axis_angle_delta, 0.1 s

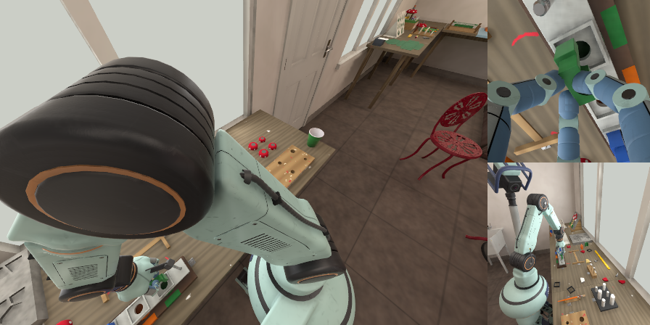R 250 324 111, 1 -1 -100, -53 85 -1, 6, tips 0 -11 147, 8 5 147, -11 6 147. Base. Camera 24 156 725, 44 -45 -78, -72 -70 0

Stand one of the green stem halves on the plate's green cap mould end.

position: 0.1 -0.1 -0.5; gripper: 0.0; thumb: 0.0 0.3 -0.1; index: -1.4 -0.9 -0.9; middle: 0.6 0.1 -0.2
